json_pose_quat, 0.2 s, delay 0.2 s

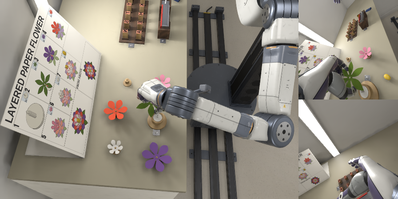R 457 0 261, 37 70 -61, 77 -59 -22, 96, tips 15 -12 123, 21 106 124, 4 106 125, -13 107 122, -28 104 102. L 435 436 82, 15 3 -99, -52 85 -6, 33, tips 15 -14 124, 15 -80 125, 6 -44 72, -10 -41 65, -21 -39 59. Camera 446 832 856, 0 -46 -89, -100 -7 4
{"right": {"position": [0.457, 0.000, 0.261], "rotation": [0.280, -0.825, -0.353, -0.341], "gripper": 0.096, "thumb": [0.015, -0.012, 0.123], "index": [0.021, 0.106, 0.124], "middle": [0.004, 0.106, 0.125], "ring": [-0.013, 0.107, 0.122], "little": [-0.028, 0.104, 0.102]}, "left": {"position": [0.435, 0.436, 0.082], "rotation": [0.078, -0.272, 0.959, -0.009], "gripper": 0.033, "thumb": [0.015, -0.014, 0.124], "index": [0.015, -0.080, 0.125], "middle": [0.006, -0.044, 0.072], "ring": [-0.010, -0.041, 0.065], "little": [-0.021, -0.039, 0.059]}}

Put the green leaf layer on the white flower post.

{"right": {"position": [0.457, 0.000, 0.260], "rotation": [0.279, -0.825, -0.353, -0.341]}, "left": {"position": [0.410, 0.468, 0.073], "rotation": [0.054, -0.261, 0.964, -0.016], "gripper": 0.031, "thumb": [0.015, -0.015, 0.124], "index": [0.015, -0.078, 0.125], "ring": [-0.010, -0.041, 0.064]}}
